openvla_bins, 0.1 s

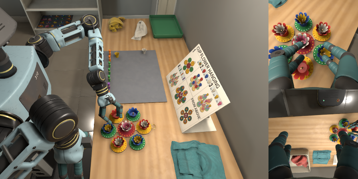R -157 195 509, -3 64 76, -2 -76 64, 112, tips 19 -66 131, 19 66 131, -19 66 131, -19 -66 131. L -102 142 909, 35 90 26, -81 43 -39, 44, tips 19 31 131, 19 -30 131, -19 -30 131, -19 30 131. Base. Camera 881, 3 -65 -76

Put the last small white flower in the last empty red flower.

128 128 128 128 128 128 255 128 128 128 128 128 128 128 128 128 128 128 128 138 114 138 128 122 121 102 128 128 128 128 128 128 128 128 128 128 128 128 128 128 128
